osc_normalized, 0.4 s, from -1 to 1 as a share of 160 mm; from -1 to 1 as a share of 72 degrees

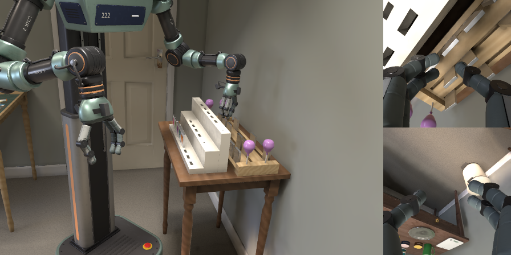R 411 -338 265, 21 0 -98, 0 100 0, 56, tips 0 -37 145, 12 36 146, -12 36 146. L 394 373 189, -2 -1 -100, 6 100 -1, 21, tips 0 20 146, 12 -18 147, -12 -18 147. Base. Camera 988 -797 630, -52 77 -37, 82 58 6

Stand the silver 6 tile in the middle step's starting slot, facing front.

[0.000, 0.000, 0.000, 0.000, 0.000, 0.000, 0.10, 0.000, 0.000, 0.000, 0.000, 0.000, 0.000, 0.000, 0.000, 0.000, 0.262, 0.196, -0.243, -0.019, 0.002, -0.530, 0.67, 0.000, 0.000, 0.000, 0.000, 0.000, 0.000, 0.000, 0.000, 0.000, 0.000, 0.000, 0.000]
